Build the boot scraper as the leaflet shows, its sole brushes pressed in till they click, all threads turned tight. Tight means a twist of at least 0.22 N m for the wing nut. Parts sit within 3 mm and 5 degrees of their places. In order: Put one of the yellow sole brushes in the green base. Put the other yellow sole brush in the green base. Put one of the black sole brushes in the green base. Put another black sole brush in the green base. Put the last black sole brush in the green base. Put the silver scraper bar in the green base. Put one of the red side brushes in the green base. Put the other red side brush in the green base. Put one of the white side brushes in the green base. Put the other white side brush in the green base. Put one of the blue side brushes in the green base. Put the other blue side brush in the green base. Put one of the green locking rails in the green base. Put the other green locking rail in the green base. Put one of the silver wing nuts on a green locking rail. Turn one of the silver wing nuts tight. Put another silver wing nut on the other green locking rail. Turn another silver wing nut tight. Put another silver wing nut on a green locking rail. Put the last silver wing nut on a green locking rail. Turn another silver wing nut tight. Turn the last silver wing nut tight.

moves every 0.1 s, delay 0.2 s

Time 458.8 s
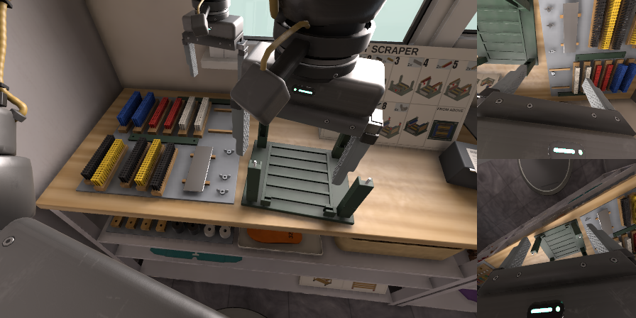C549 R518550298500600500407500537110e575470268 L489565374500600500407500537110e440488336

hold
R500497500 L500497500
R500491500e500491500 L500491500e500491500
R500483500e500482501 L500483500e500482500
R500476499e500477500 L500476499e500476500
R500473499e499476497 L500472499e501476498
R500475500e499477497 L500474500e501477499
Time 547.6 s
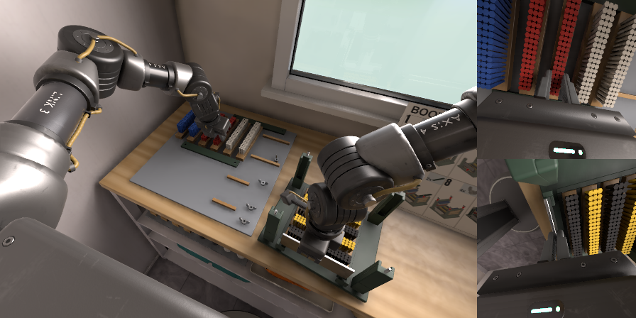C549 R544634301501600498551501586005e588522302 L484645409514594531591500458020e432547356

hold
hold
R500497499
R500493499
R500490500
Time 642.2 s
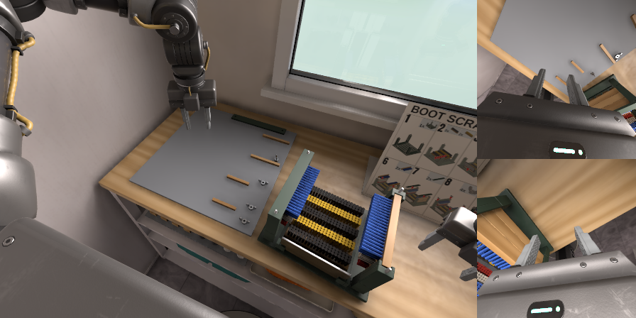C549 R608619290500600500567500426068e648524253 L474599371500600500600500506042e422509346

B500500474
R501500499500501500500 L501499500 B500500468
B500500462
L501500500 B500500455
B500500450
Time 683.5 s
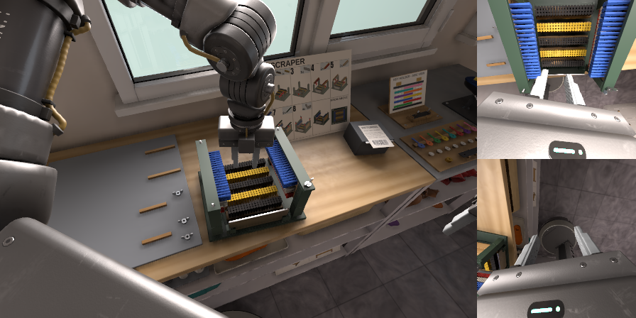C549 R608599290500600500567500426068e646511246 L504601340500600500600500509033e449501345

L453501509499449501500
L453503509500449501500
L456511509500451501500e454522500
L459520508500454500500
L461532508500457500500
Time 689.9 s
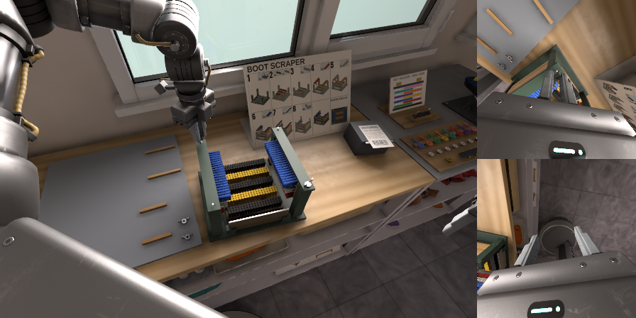C549 R608599290500600500567500426068e646511247 L475607369501600500555499583014e421515348

L500505500
L500503500
hold
hold
hold
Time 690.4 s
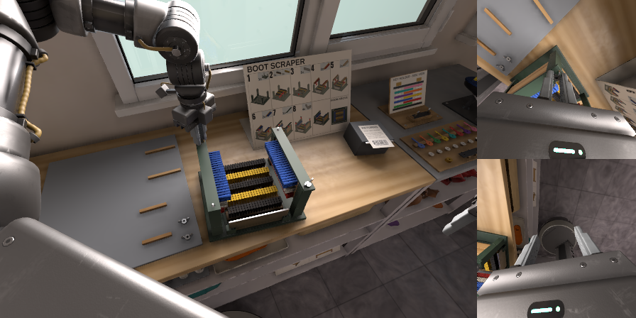C549 R608599290500600500567500426068e646511247 L475610369500600500555500583014e421517349

L500501500500502500500
L500502500500506501500
L500502500500518501500
L500502500500533500500
L500502500500545500500e504495499
L500502500500549500500
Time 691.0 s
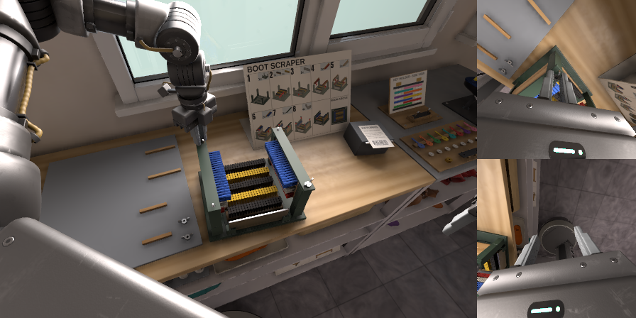C549 R608599291500600500567500426068e646511247 L475610369500600500565500576014e422517349

L500502500500541500500e499504501
L500502500500529500522
L500502500500515500500
hold
hold
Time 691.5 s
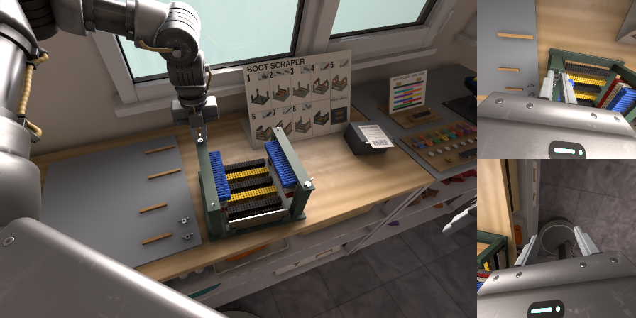C549 R608599291500600500567500426068e646511247 L475610369500600500599500515014e422517349

hold
hold
hold
L497498500
L495497498500499500500
L496497489500494500500
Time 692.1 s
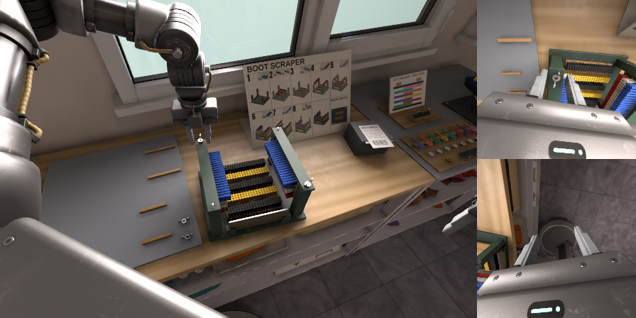C549 R608599291500600500567500426068e646511247 L475611369500600500599500511036e422517349

L496499482500489500500
L491500482500486500500
L485500487500486500500
L483500497500486500500
L483500507499486500500
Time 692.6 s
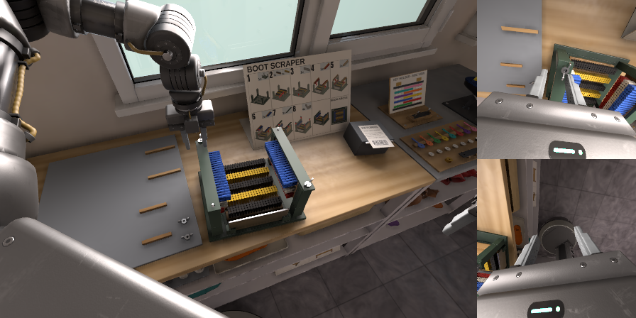C549 R608599291500600500567500426068e646511247 L472610363500600500597500524036e417517348

L486500513499486500500
L491501516500485500500
L501501517500485501500
L511500515500486501500
L519499508501486500500
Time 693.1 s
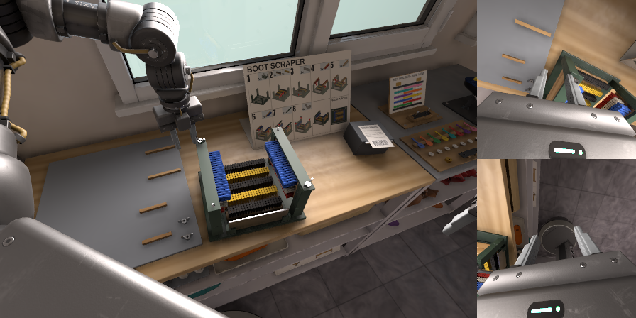C549 R608599291500600500567500426068e646511247 L465610366500600500588500548036e411519346

L522500500501486500500
L520500493500486500500e516497504
L517500486500486500500
L512499481500486500500
L506499478500486499500
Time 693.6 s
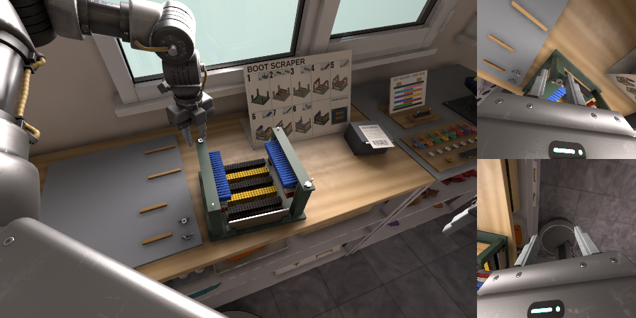C549 R608599290500600500567500426068e646511246 L473610368499600500572501569036e420519349

L496500479500486499500
L488500484500486500500
L483500493500486500500
L483500502500486500500
L485500510499486500500
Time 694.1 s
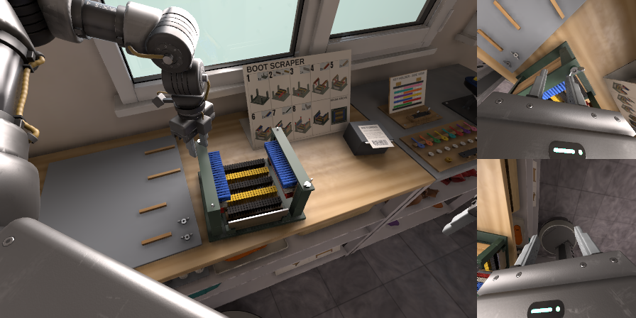C549 R608600290500600500567500426068e646511246 L474610359500600500552500585036e418519349

L488501514499486500500
L497501517500486500500
L507500518500486501500
L516500513500486501500e520498506
L522500506501486500500e521496505
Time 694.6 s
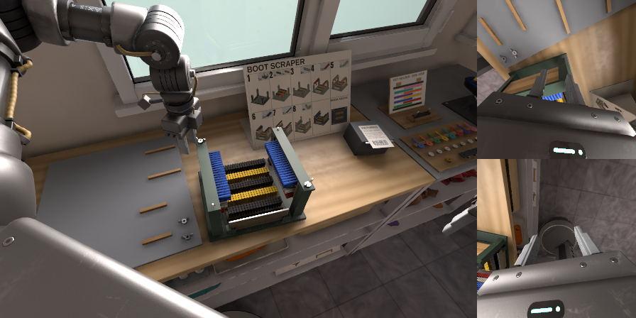C549 R608600291500600500567500426068e646511247 L468610364501600500529500596035e413521348

L525500499501486500500
L524499494500486500500
L518500487500486500500
L510500482500486499500
L498500481500486499500
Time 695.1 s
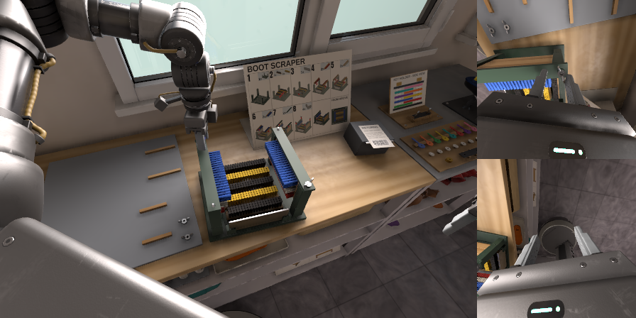C549 R608599290500600500567500426068e646511246 L478610366499600500503500600036e423520350

L489500485500486500500e489495496
L484500490500486500500e488490494
L483500495500486500500e485493494
L483500504499486500500
L486500512499487500500
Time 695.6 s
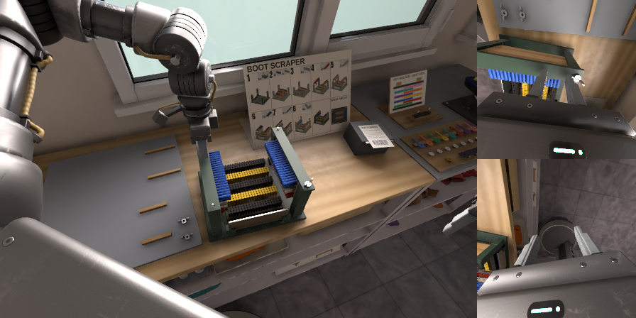C549 R608599290500600500567500426068e646511246 L477610359500600500477500597036e421518349

L492500511500492500500
L496500505
hold
hold
L504500509500494500500
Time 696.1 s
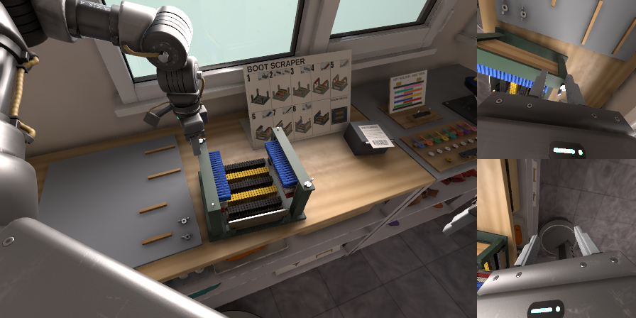C549 R608599290500600500567500426068e646511246 L472610362500600500461500592035e416519348

L508500517500488500500
L513500518500486501500
L518500514500486500500
L522500507500486500500
L523500501501485500500
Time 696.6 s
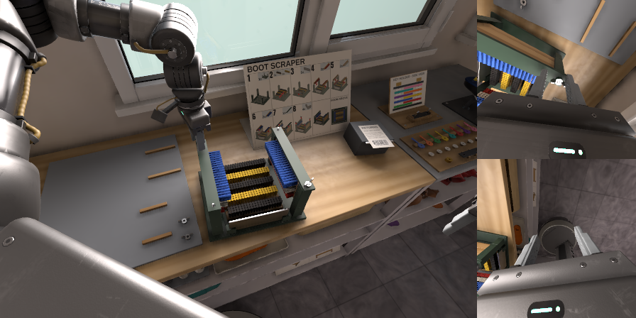C549 R608599291500600500567500426068e646511247 L474610367500600500449500586036e420519350

L519500492501486500500
L512500485500486500500
L502500482500486499500e498498499
L494500484500486499500
L487499487500486500500
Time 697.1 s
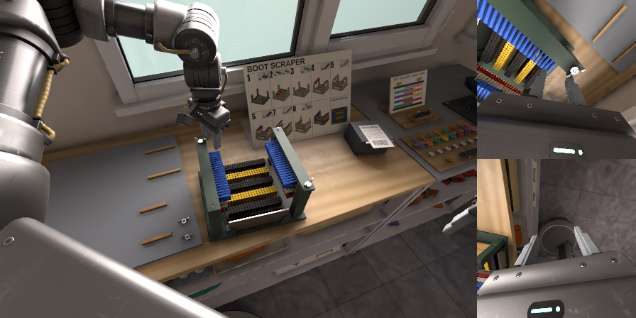C549 R608599290500600500567500426068e646511246 L484610366500600500428500569036e428520351

L483500491499486500500
L482500501500486500500
L483500511500486500500
L491500518500485500500
L500500520500486500496
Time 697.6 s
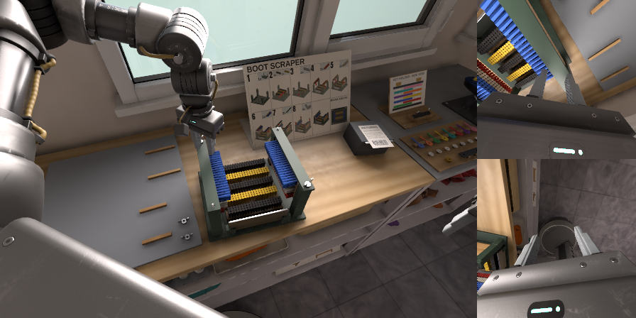C549 R608600291500600500567500426068e646511247 L478610361500600500413500549035e421521350

L501501515500492501500
L499500508
L498500503500500500496
L496500501
L497500501500500500496
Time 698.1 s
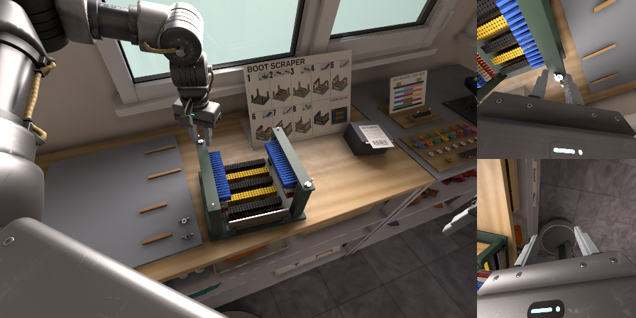C549 R608600290500600500567500426068e646511246 L476611368500600500405500532031e421522350

L499500500500502500500
L500500500500508500496
L500500500500517500500
L500500500500532500496e502495499
L500500500500545500500
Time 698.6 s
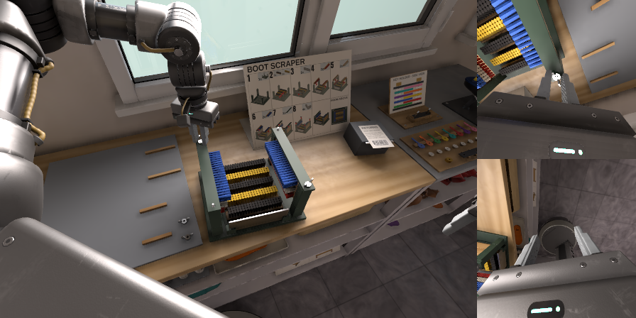C549 R608600290500600500567500426068e646511247 L475611369500600499407500537019e420522350

L500500500500553500496
L500500500500556500500e502492498
L500500500501557500496
L500500500500557500500
L500499500500557500500e502493498
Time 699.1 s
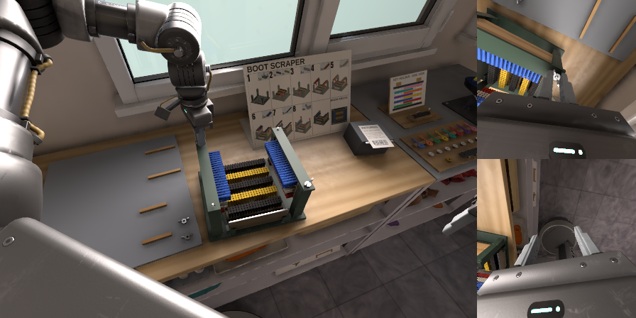C549 R608599291500600500567500426068e646511247 L475611369500600499461500592014e421519350

L500499500500557500500
L500499500500557500500
L500499500500557500500
L500499500500557500500e499500500
L500499500500557500500
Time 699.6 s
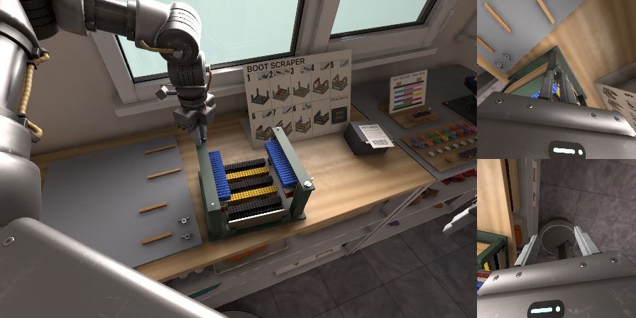C549 R608599290500600500567500426068e646511246 L475610369500600500560500580013e422516349

L500499500500556500500
L500499500500552500500
L500499500500540499500e498504501
L500499500500527499500
L500499500500515500500
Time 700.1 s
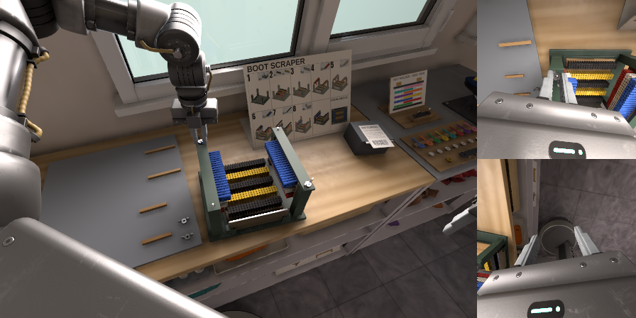C549 R608599290500600500567500426068e646511246 L475611369500600500600500494014e423515349

hold
L500499500500503500506
hold
hold
hold
